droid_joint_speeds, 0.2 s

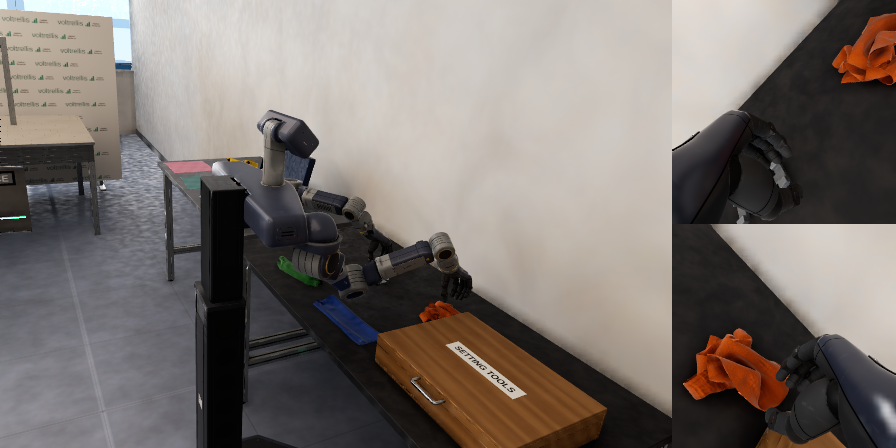R joints -33 57 51 82 -23 -88 -37, 612 -145 983, -1 -1 -100, 96 28 -1, 32, tips 15 24 124, 21 70 125, 4 70 125, -12 71 121, -27 73 110. L joints 49 83 -91 107 53 -69 56, 513 151 983, -1 0 -100, -99 14 1, 32, tips 15 -24 124, 21 -70 125, 4 -71 126, -13 -71 122, -27 -73 110. Torso joints 597. Base. Camera -475 -1376 1799, 43 83 -35, 90 -43 8

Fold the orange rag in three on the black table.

[0.47, 0.27, -0.08, -0.69, 0.27, 0.02, -0.52, 0.67, 0.000, 0.000, 0.000, 0.000, 0.000, 0.000, 0.000, 0.000, 0.000, 0.000, 0.000, 0.000, 0.000, 0.000, 0.000, 0.00, 0.00, 0.00, 0.00, 0.00, 0.00, 0.00, 0.67, 0.000, 0.000, 0.000, 0.000, 0.000, 0.000, 0.000, 0.000, 0.000, 0.000, 0.000, 0.000, 0.000, 0.000, 0.000, 0.000, 0.000, 0.000, 0.00]
